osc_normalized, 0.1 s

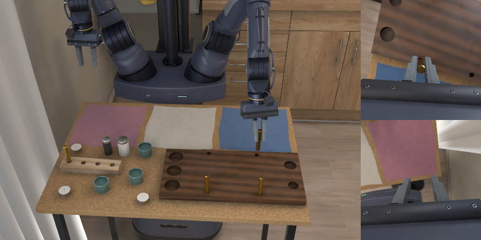R 292 -264 237, 9 -1 -100, -10 -100 0, 40. L 521 342 107, 33 7 -94, 20 -98 0, 13. Base. Camera 1626 215 1026, -79 -9 -61, -9 100 -3

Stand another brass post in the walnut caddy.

[0.000, 0.000, 0.000, 0.000, 0.000, 0.000, 0.28, 0.000, -0.002, 0.000, 0.000, 0.000, 0.000, 0.84, 0.000, 0.000, 0.000]
